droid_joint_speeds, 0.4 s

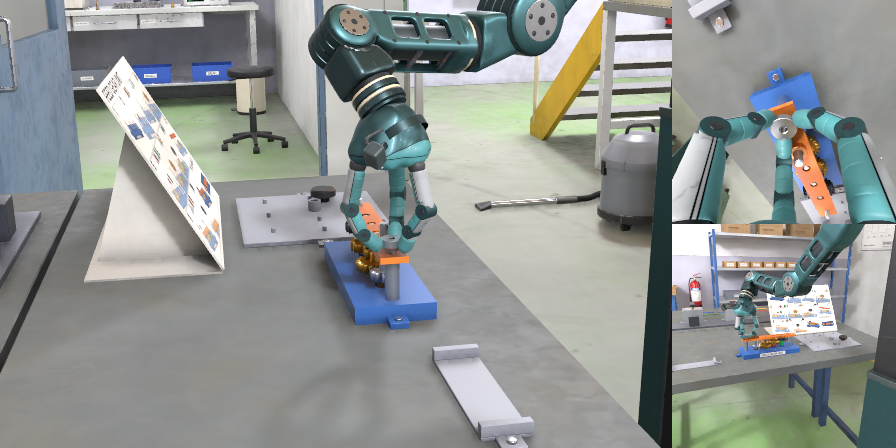R joints -4 36 59 40 -106 80, 546 99 99, -1 1 -100, 37 -93 -1, 22, tips 0 -20 152, 16 9 151, -17 10 152. Torso joints 839. Camera 1050 1047 429, -40 -87 -28, -91 42 -2

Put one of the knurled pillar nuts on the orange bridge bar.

[0.00, -0.43, 0.76, -0.13, 0.86, 1.55, 0.96, 0.000, 0.008, -0.005, -0.014, -0.007, -0.005, 0.010, -0.008, -0.005, 0.000]
